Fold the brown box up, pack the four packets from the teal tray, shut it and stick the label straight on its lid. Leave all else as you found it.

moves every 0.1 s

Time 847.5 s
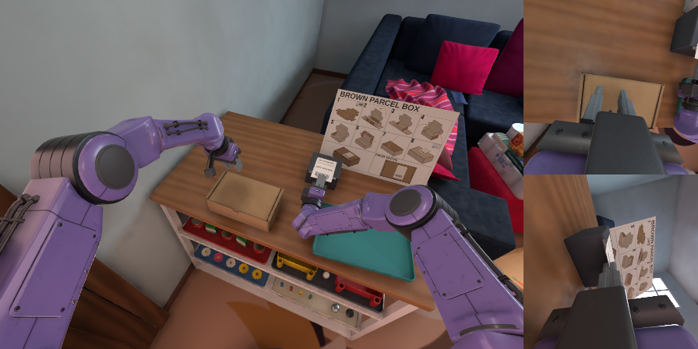C548 R555663393538507592503400506000e572593308 L477647390525593527590487459030e443557303 E498548

hold
R499496498 L504501498
R497489495 L508501496
R490473489 L512501495
R481461483 L512500494
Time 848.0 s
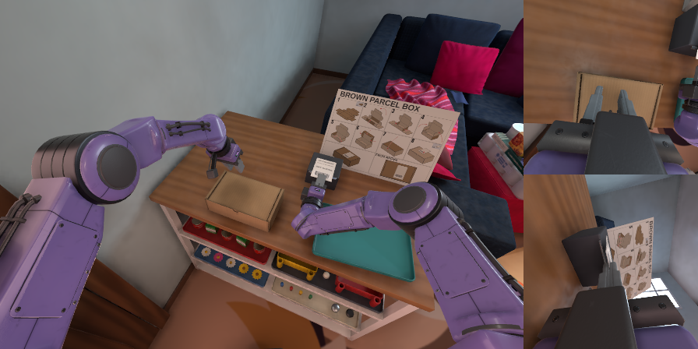C548 R554660392538507592503400506000e574590308 L479648389525593527590487459030e444557302 E498548

R465464480 L512500494
R451477478e488497503 L511501494
R440491477e476511502 L512501495
R438498477e470518501 L512502496
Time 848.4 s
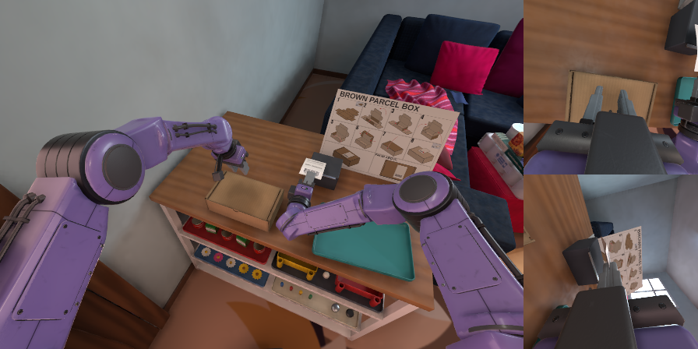C548 R539650385538507592503400507000e572586310 L483648387525593528591487459030e447556302 E498548

R438499477e464519500 L512501496
R438500476e464521497 L512501494
R438499476 L512500494
R437500476 L512501494
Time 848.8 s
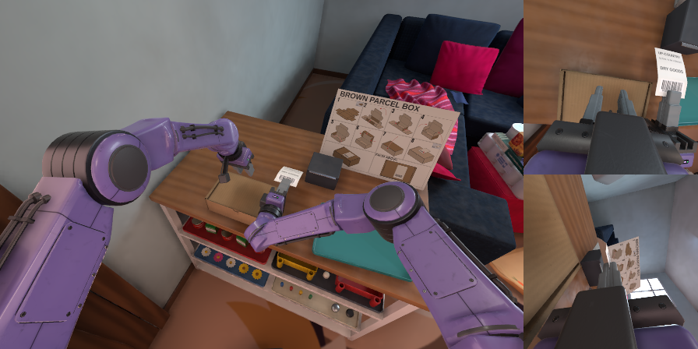C548 R518650376538507592503400506000e559593309 L487648385525593528591487459030e449555302 E498548

R438501477 L512502495
R438503477 L512502495
R438506477500500500500e450521481 L512501495
R442508477e451521477 L511500495
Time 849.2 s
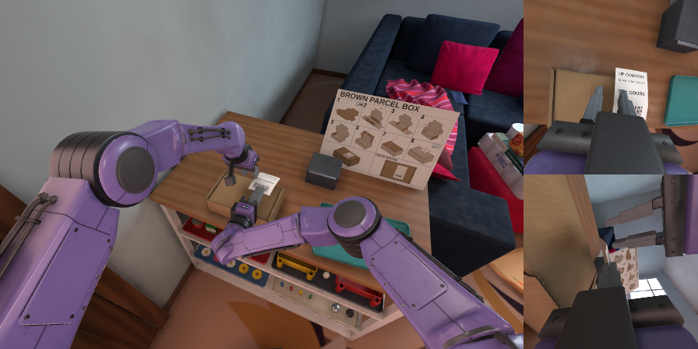C548 R496651368538507592503400506000e542599304 L492649384525593527590487459030e452555301 E498548

R459506483 L508500496
hold
hold
hold
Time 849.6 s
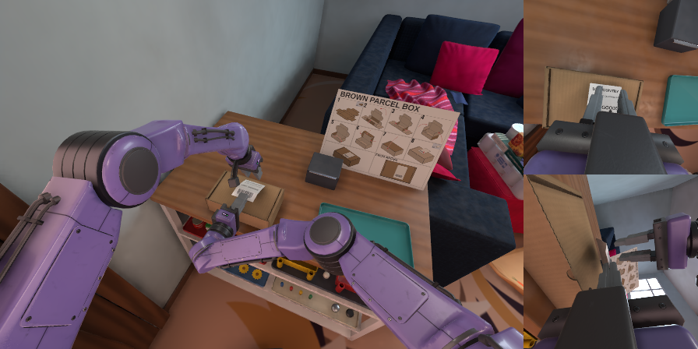C548 R486653364539507592503400506000e534603300 L494649383525593528590487459030e453554301 E498548

hold
R500500500
hold
R499500500
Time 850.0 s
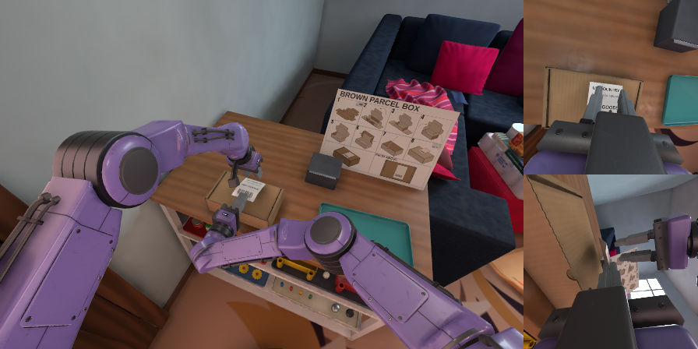C548 R486653364538507592503400506000e534603300 L494649383525593528590487459030e453554301 E498548

L499499500
hold
R500500499
L500500499
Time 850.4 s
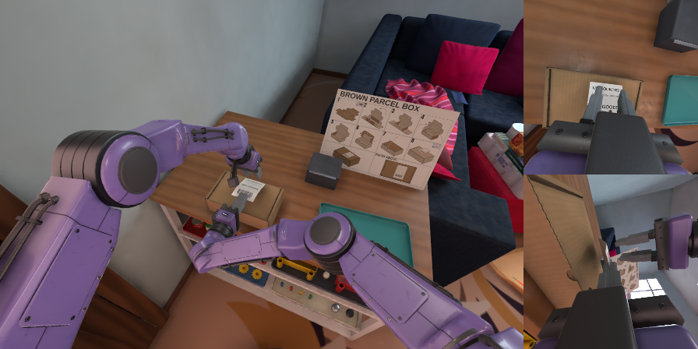C548 R486653364538507592503400506000e533603300 L493649383525593527590487459030e453554301 E498548

hold
R500500500
R501504499499500501500 L501503500
R501510497496499502500 L502509500
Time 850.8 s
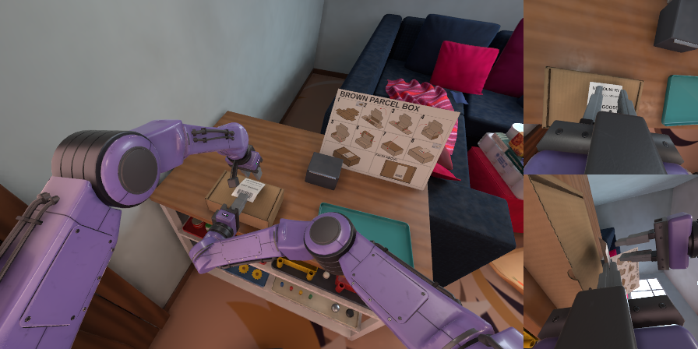C548 R486653364538508592503400507000e533603300 L493649383525593527590487459030e453554301 E498548

R502516496494499502500 L502516499
R501518497493499502500 L501521499
R501517499494500502500 L500524500
R500514500496500502500 L500525500
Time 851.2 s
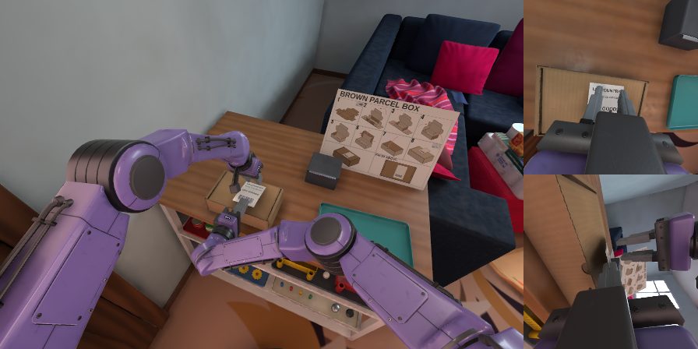C548 R486659363537515592506401514000e534603300 L494656382525593527590487459030e453559302 E498548

L500524500
R500503500 L500520500
R500499500499500500510 L500514500
R500498500
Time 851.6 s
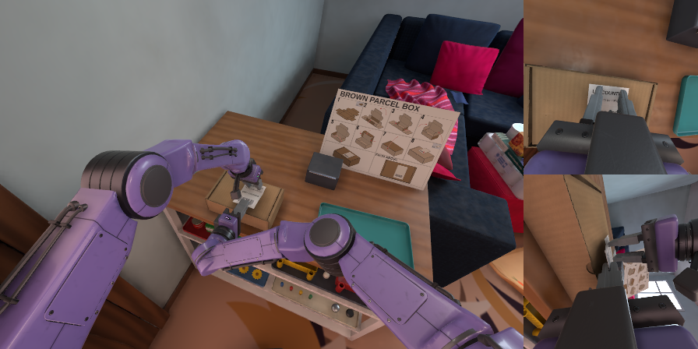C548 R486661363537517591506401516010e534604299 L494663382525593527590487459030e454564303 E498548

hold
hold
R499499499
R499498497
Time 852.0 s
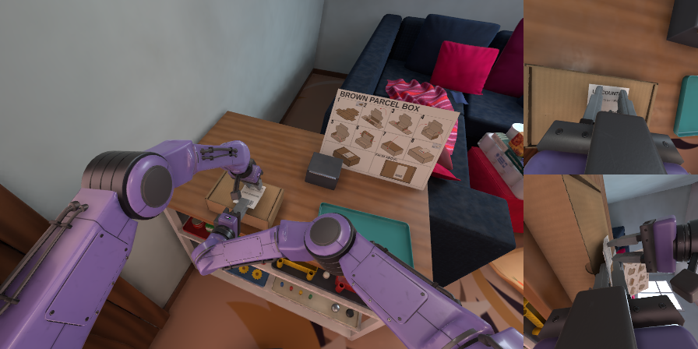C548 R486660363537517591506402516010e534603300 L494663383525593528591488459030e454565303 E498548

R495496487
R488493471e502507497
R493493462
R508495463
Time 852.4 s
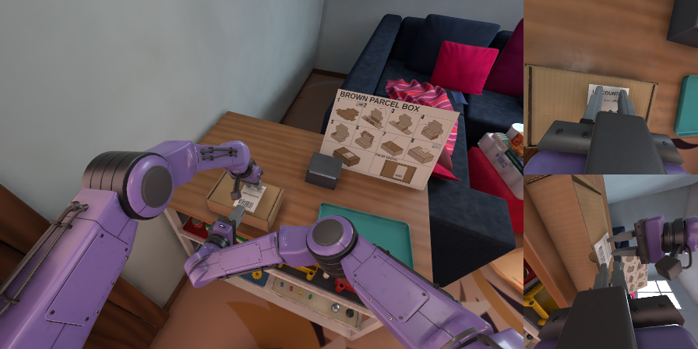C548 R484658354537518591506402517010e535605299 L494663383525593528590487459030e454565303 E498548

R529496469 L498498496
R545497471e553516507 L496493490
R554497472e561520503 L493492482
R556498474e563521497 L491494477
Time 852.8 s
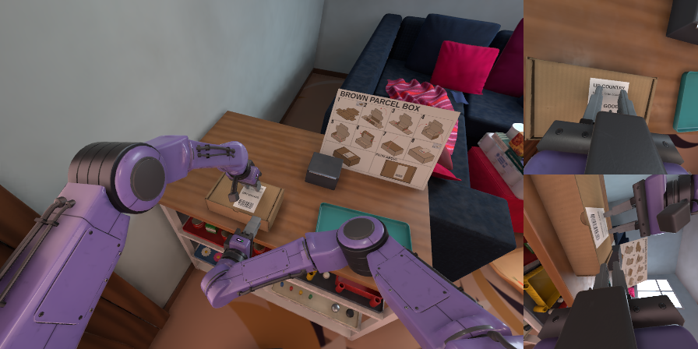C548 R498657343536518591507402517010e551609301 L492661379525593528590487459030e453560302 E498548

R545499480 L492502479
R527500489 L494510487
L497512496
hold
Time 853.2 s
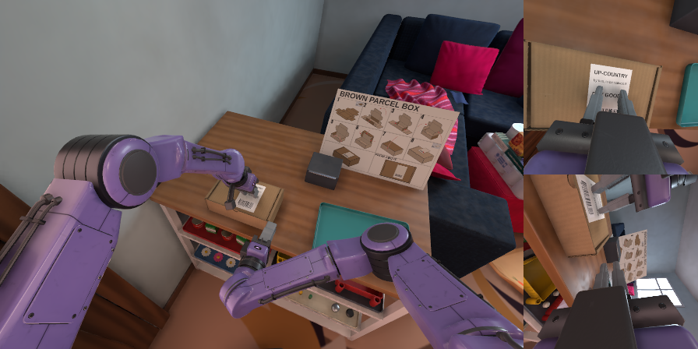C548 R507657339536518591507402516010e563613301 L490663375525593528590487459029e451556302 E498548

L497500496
L494493488
L491491480
L490493476
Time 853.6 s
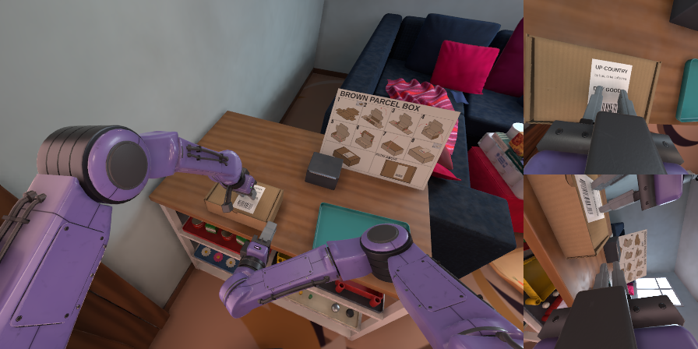C548 R507657339537517591506402516010e563614300 L488661370525593528590487459030e450552300 E498548

L491501478
L495509486
L498511495
L500509499
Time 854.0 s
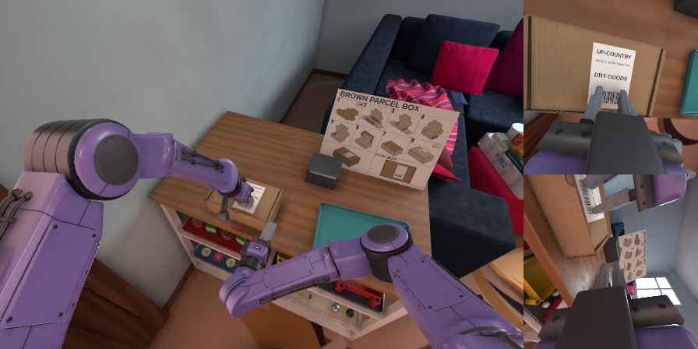C548 R508657340537517591506401516010e563614300 L487663366525593528590487459030e449550300 E498548

L499497500
L498485497
L490472493
L476463489
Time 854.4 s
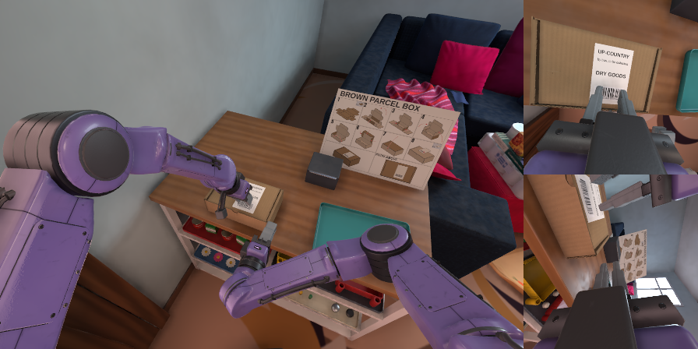C548 R508657339537517591506402516010e563614300 L486659364525593528590487459030e448546298 E498548

L463460485
L455460484
L462468487
L477481493
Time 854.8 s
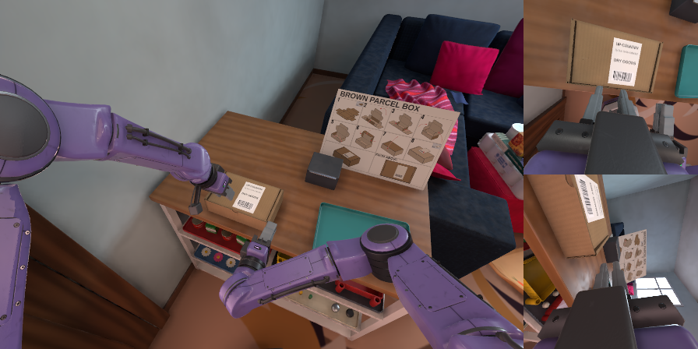C548 R508657340537517591506401516010e564614300 L472645359526593528590487459030e437533292 E498548

L492493497
hold
L500500500
hold
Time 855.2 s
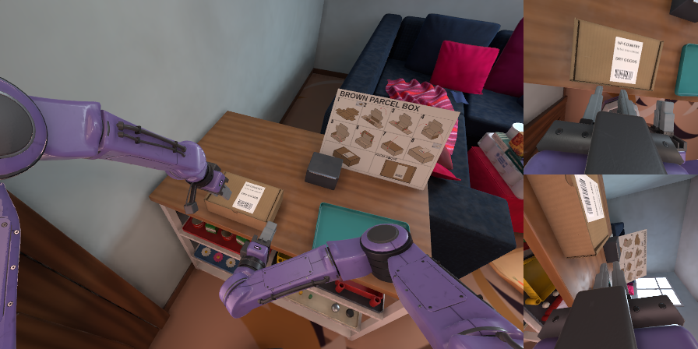C548 R507657339537517591506402516010e563614300 L470644359525593528590487459030e434532291 E498548

hold
R499489499 L498496497
R499479498500500500520e513512491 L497493494500500500513
R498471495e518524482 L496492489
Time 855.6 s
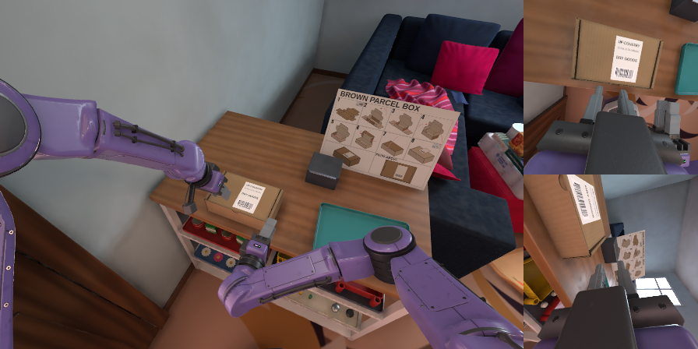C548 R507653339537518591506402517030e565615299 L470643358525593528590487459042e434531290 E498548

R497472491500500500540e516532475 L495494486500500500540
R494477484501500500540e508534470 L494497484
R492483480e501533469 L493498486
R493491483 L495500490
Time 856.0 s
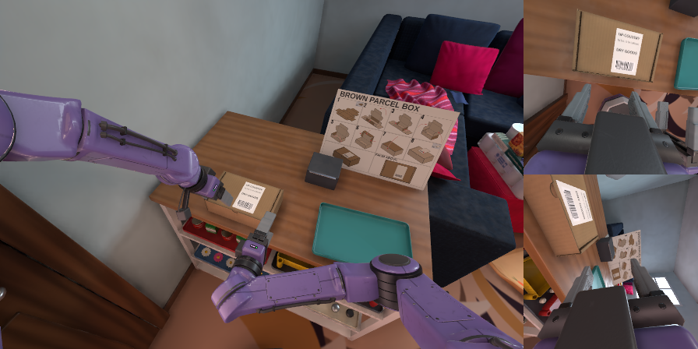C548 R505645334537518591507402517070e568626290 L468642353525593528590487459070e432527287 E498548

hold
hold
hold
hold
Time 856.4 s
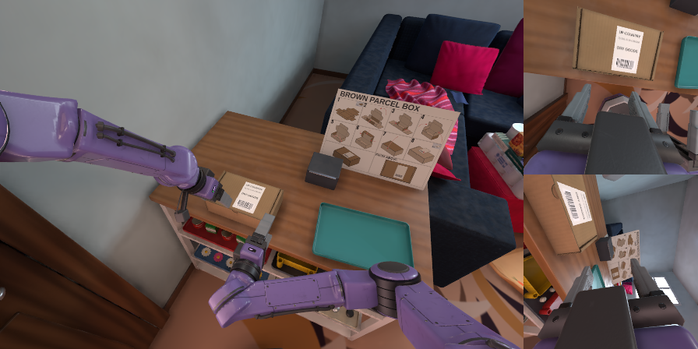C548 R505645333537517591507402516070e568629287 L467642352525593528590487459070e432527287 E498548

hold
L500500500
hold
hold
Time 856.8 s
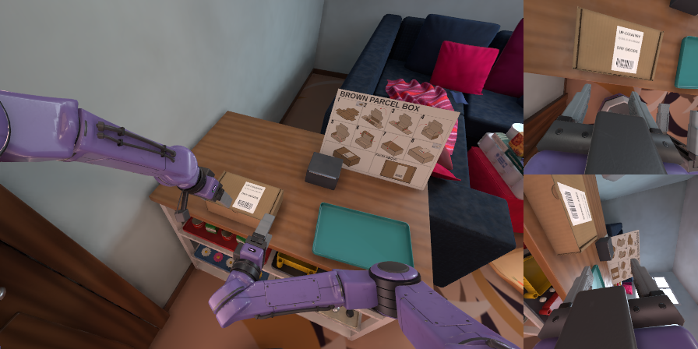C548 R505645333537517591507401516070e568629287 L467642352525593527590487459070e432527287 E498548

hold
hold
hold
hold
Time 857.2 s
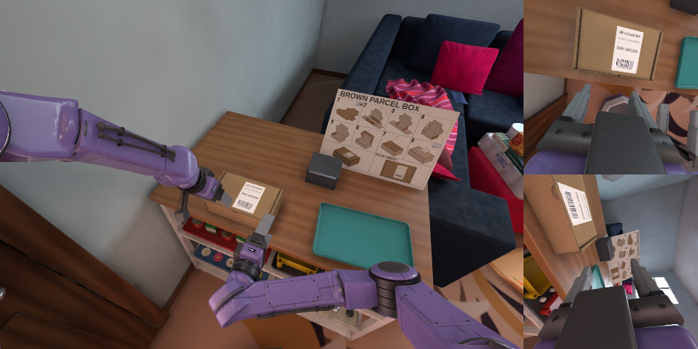C548 R505645333537517591507401516070e568629287 L467642352525593527590487459070e432527287 E498548

hold
hold
hold
hold
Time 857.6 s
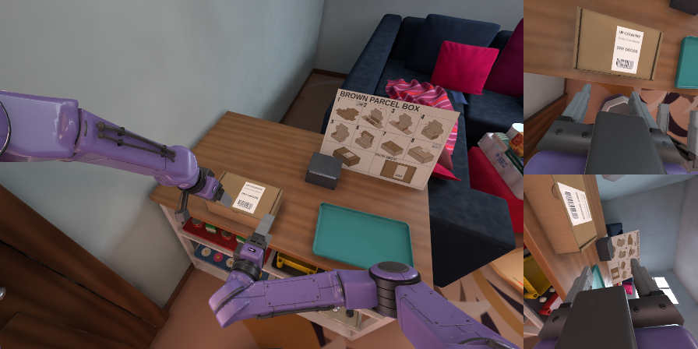C548 R505645333537517591507401516070e568629287 L467642352525593527590487459070e432527287 E498548

done
